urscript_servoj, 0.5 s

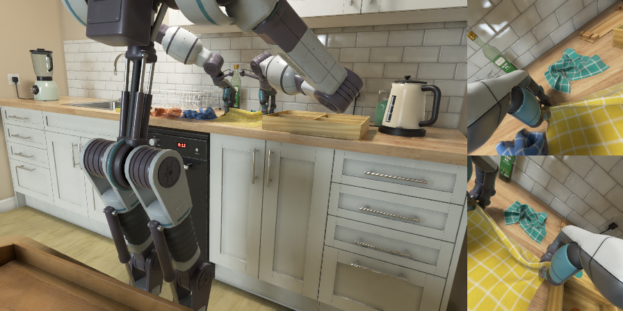R joints 59 32 -58 106 26 -85 58, 703 -67 961, 0 -1 -100, 100 -2 0, 0, tips 22 42 153, 30 59 154, 5 57 152. L joints 107 41 -122 100 47 -49 83, 756 173 962, 1 1 -100, -100 0 -1, 0, tips 22 -48 152, 33 -67 154, 6 -63 153. Torso joints 552. Base. Camera -654 -606 1128, 86 45 -25, 47 -88 3
servoj([1.0222, 0.5665, -1.0175, 1.8497, 0.4484, -1.4811, 1.0148]) # right
rq_move(255) # right
set_thumb([0.022, 0.042, 0.153]) # right
set_index([0.030, 0.059, 0.154]) # right
set_middle([0.005, 0.057, 0.152]) # right
servoj([1.8743, 0.7112, -2.1323, 1.7457, 0.8172, -0.8586, 1.4525]) # left
rq_move(255) # left
set_thumb([0.022, -0.048, 0.152]) # left
set_index([0.033, -0.067, 0.154]) # left
set_middle([0.006, -0.063, 0.153]) # left
set_torso([0.552])
set_base([0.000, 0.000, 0.0000])

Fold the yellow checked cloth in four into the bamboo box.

servoj([1.0695, 0.5348, -1.0002, 1.7730, 0.4803, -1.4660, 0.9622]) # right
set_thumb([0.025, 0.068, 0.143]) # right
set_index([0.028, 0.042, 0.145]) # right
set_middle([0.007, 0.052, 0.150]) # right
servoj([1.9115, 0.7251, -2.1405, 1.7537, 0.8565, -0.8565, 1.4216]) # left
set_thumb([0.024, -0.073, 0.142]) # left
set_index([0.029, -0.048, 0.146]) # left
set_middle([0.007, -0.058, 0.150]) # left
set_base([0.000, 0.000, 0.0001])
